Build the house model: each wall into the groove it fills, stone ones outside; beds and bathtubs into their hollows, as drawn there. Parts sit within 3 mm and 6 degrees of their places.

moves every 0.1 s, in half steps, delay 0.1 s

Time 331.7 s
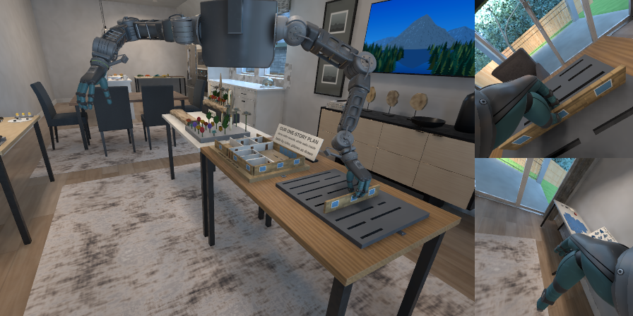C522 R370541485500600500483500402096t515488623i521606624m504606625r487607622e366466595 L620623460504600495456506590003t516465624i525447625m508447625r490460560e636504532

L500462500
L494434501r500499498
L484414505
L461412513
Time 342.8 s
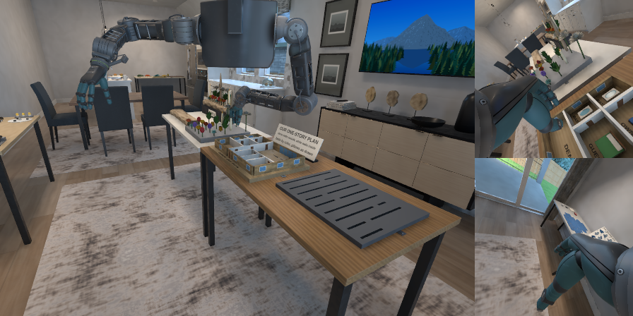C522 R370541485500600500483500402096t515488623i521606624m504606625r487607622e366466595 L503591623497600505538506408030t515476625i524431625m506430625r490459566e585547550

L497484396
L497482396
L498482404
L499486418
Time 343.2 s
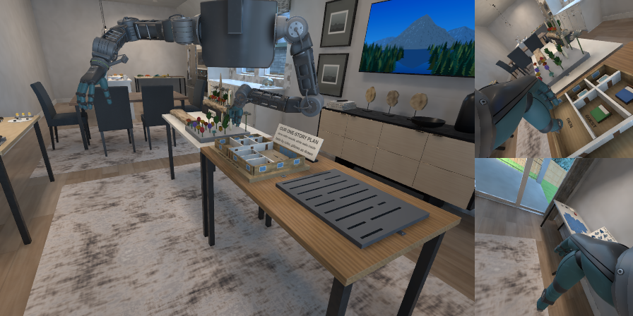C522 R370541485500600500483500402096t515488623i521606624m504606625r487607622e366466595 L503587601497600505538506408030t515476625i524431625m506430625r490459566e590546537

L499490444
L500496474
L500500496
hold
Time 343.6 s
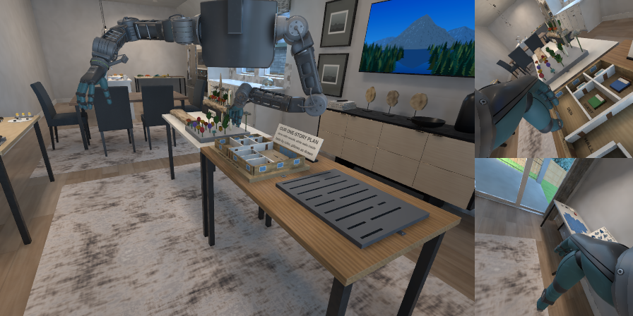C522 R370541485500600500483500402096t515488623i521606624m504606625r487607622e366466595 L503585591498600505538506408030t515476625i524431625m506430625r490459566e592545529

hold
L500500500500500502500
hold
hold
hold
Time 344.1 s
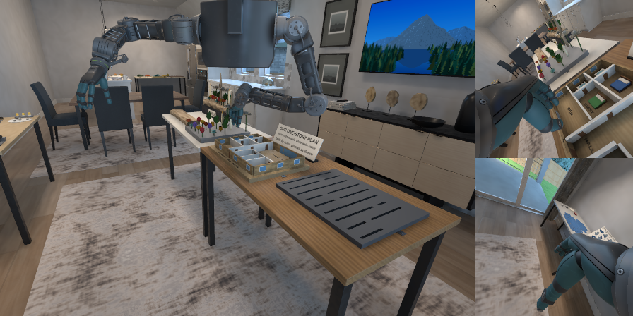C522 R370541485500600500483500402096t515488623i521606624m504606625r487607622e366466595 L503585591497600505538506408030t515476625i524431625m506430625r490459566e592545529

hold
hold
hold
hold
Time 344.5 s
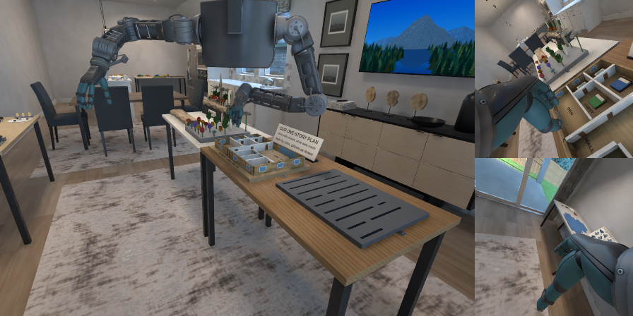C522 R370541485500600500483500402096t515488623i521606624m504606625r487607622e366466595 L503585591497600505538506408030t515476625i524431625m506430625r490459566e592545529

hold
hold
hold
hold
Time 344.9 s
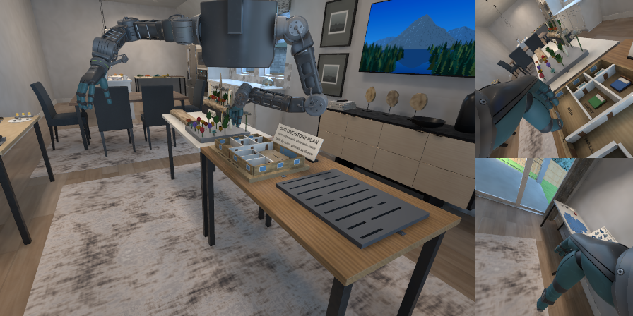C522 R370541485500600500483500402096t515488623i521606624m504606625r487607622e366466595 L503585591497600505538506408030t515476625i524431625m506430625r490459566e592545529

done
